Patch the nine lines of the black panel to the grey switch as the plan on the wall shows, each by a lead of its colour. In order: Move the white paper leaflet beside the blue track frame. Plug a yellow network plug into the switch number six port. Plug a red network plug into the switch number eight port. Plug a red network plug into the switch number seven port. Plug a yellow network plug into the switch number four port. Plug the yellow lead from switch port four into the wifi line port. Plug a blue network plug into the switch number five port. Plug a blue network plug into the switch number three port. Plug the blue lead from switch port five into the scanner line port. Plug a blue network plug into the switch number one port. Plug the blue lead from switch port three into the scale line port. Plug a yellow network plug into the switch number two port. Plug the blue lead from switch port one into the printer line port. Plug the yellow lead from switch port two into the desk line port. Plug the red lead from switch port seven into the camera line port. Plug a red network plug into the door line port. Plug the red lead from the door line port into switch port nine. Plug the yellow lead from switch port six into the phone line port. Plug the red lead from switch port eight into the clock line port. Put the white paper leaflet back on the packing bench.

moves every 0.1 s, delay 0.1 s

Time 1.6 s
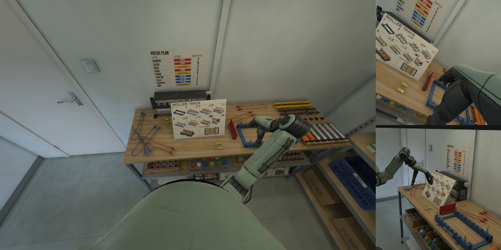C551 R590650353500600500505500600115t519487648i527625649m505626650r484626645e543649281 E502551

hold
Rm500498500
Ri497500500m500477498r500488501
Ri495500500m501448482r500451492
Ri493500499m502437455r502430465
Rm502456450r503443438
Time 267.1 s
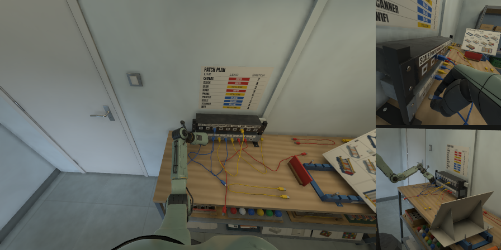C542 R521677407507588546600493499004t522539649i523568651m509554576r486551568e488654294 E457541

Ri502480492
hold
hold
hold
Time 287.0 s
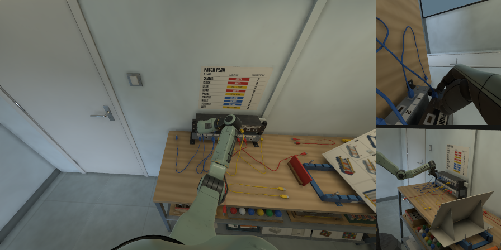C542 R521655412492570571401501488000t520544648i526572651m508554575r486552567e521638306 E457541

Rt508537482i503461480
R499500503500500500500t511539481i506460479
hold
Rt512540480
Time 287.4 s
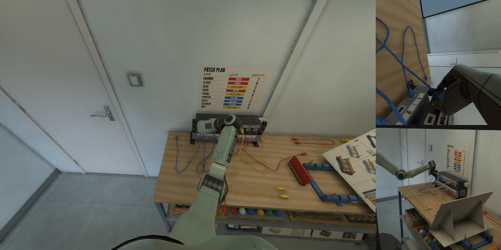C541 R522655412492570571401501488000t515544648i523570650m508554575r486552567e521638306 E457541

hold
hold
hold
hold
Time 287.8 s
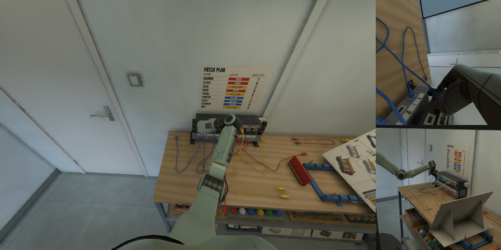C542 R521655412492570571401501488000t517543648i522570650m508554575r486552567e521638306 E457541

Rt511541480i507462480
hold
hold
hold
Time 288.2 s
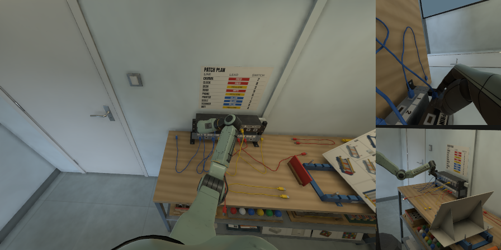C541 R521655412492570571401501488000t518543648i522570650m508554575r486552567e521638306 E457541

hold
hold
hold
Rt511541479
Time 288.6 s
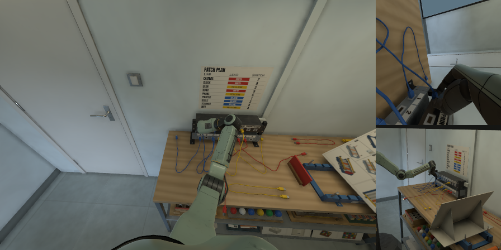C542 R521655412492570571401501488000t518543648i522570650m508554575r486552567e521638306 E457541

R500500500t510537483i506466484
R500500492t509531487i505472488
R500499485t508526490i504476491
R500497483t506519493i503483494m500501499r500501499
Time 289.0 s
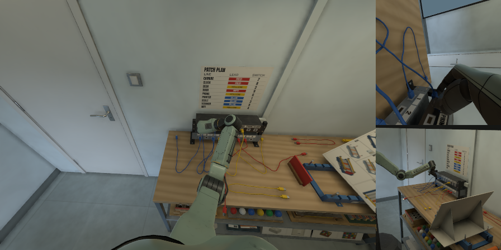C542 R522655410492570571401501488001t521543649i521571650m508554575r486552567e521639304 E457541

R500496487t502511497i501490497m500501498r500501498
R499499493t500509497i500491497m500500499
Rt499509497r499500500
Ri501492498m500499501r500500501
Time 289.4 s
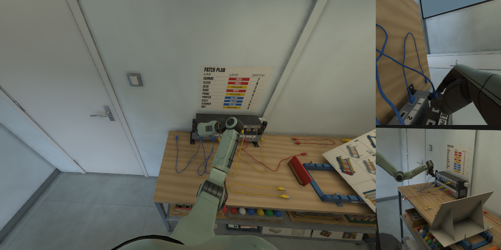C542 R521653405492570571401501488003t523542649i521572651m508555574r486553566e520643301 E457541

Rt500509498
Rm500500501r500499501
R499499500500500499500t502512496i502488496m500500502r500499502
R498499502500501498500t502518494i503482494
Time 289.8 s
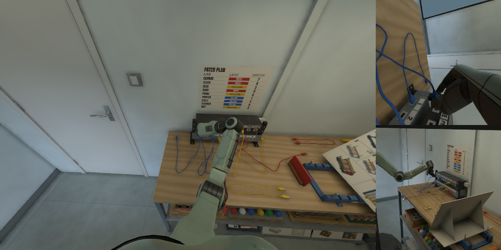C542 R521654405492570571401501488002t521542649i521573651m508554575r486552567e520643301 E457541

R498499503500501497500t502520493i503480493
R498499503500501498500r500500499
R499499502500501499500m500500499
hold
